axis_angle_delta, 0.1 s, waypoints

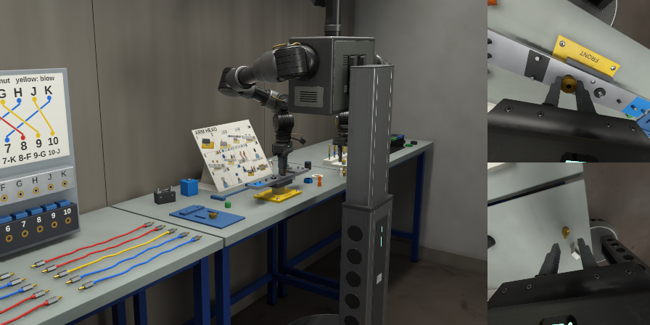R 209 -457 82, 0 1 -100, -100 1 0, 35. L 285 -26 105, 0 0 -100, -18 98 0, 27. Base. Camera -867 1745 613, 59 -77 -22, -79 -61 -1

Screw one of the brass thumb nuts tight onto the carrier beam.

right position: 0.0 0.0 0.0; rotation: -0.19 -0.98 0.02 0.1
left position: -0.1 -0.1 0.0; rotation: 0.00 0.00 -1.00 21.7; gripper: 4.2
base: 0.0 0.0 0.0
